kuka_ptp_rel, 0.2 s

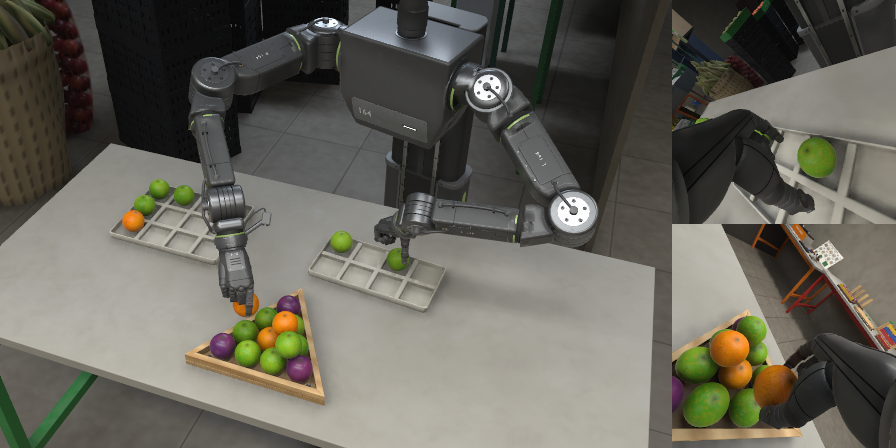R joints 91 21 -113 74 95 -32 5, 618 -24 134, -1 0 -100, 67 74 0, 31, tips 13 10 105, 13 68 105, 5 38 53, -8 35 47, -18 35 43. L joints 47 59 -79 133 84 -60 -54, 259 110 80, 0 0 -100, 47 88 0, 47, tips 13 1 105, 12 -80 105, 5 -37 62, -8 -33 55, -18 -33 50. Torso joints 780. Base. Camera 1379 690 1191, -64 -42 -64, -56 83 1

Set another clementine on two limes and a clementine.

R: PTP_REL {A1 -2.30, A2 -6.70, A3 -0.71, A4 -7.96, A5 0.65, A6 0.58, A7 1.47}
R: GRIP(15.6)
L: PTP_REL {A1 -0.95, A2 0.53, A3 -0.93, A4 1.32, A5 -1.87, A6 0.35, A7 -0.07}
L: GRIP(47.4)
